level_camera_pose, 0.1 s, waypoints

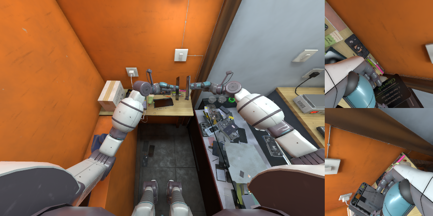R 198 539 543, -100 -1 1, 0 71 71, 52, tips 21 25 153, 30 95 154, 6 98 155. L 86 555 541, 99 15 7, 16 -74 -65, 50, tips 22 -21 153, 30 -89 154, 6 -94 155. Camera 1526, 0 83 55, 100 0 0
R549635386400499501500571571052t500500500i500500500m500500500 L522639385599515507516426435050t500500500i500500500m500500500

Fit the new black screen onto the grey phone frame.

R549635386400499501500570571038t503523495i500489498m500488497 L533636385600504502504429430035t500495499i500501500m500503499
